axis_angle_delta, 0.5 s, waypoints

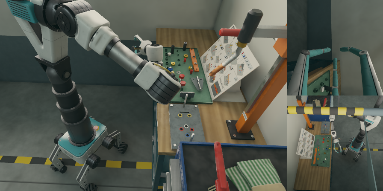R 495 -162 934, 58 73 -36, 68 -18 71, 40, tips 0 -26 200, 23 14 200, -23 14 200. Base. Camera -412 -741 1583, 60 35 -72, 52 -86 2

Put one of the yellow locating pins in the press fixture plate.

position: 7.7 -7.0 2.0; rotation: 0.22 0.45 -0.87 38.4; gripper: 3.5; thumb: 0.0 0.2 0.0; index: -0.3 -0.2 0.0; middle: 0.3 -0.2 0.0
base: 0.0 0.0 0.0
